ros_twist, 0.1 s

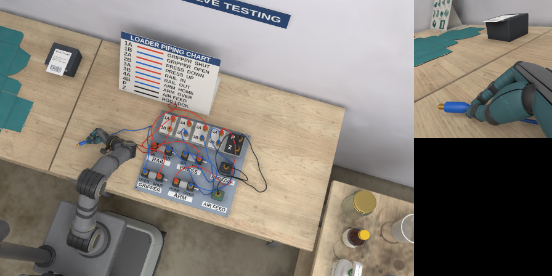R 443 160 18, -42 71 -56, 85 52 3, 0, tips 15 32 105, 15 45 106, 5 38 55. Base. Camera 38 -463 1957, 28 7 -96, 30 -95 2

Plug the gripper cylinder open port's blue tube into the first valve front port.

twist: {linear: {x: 0.000, y: -0.002, z: 0.236}, angular: {x: -0.01, y: -0.48, z: 0.01}}
gripper: {position: 0.000}
thumb: {thumb_x: 0.000, thumb_y: 0.000, thumb_z: 0.000}
index: {index_x: 0.000, index_y: 0.000, index_z: 0.000}
middle: {middle_x: 0.000, middle_y: -0.011, middle_z: 0.016}
cmd_vel: {linear: {x: 0.000, y: 0.000}, angular: {z: 0.00}}
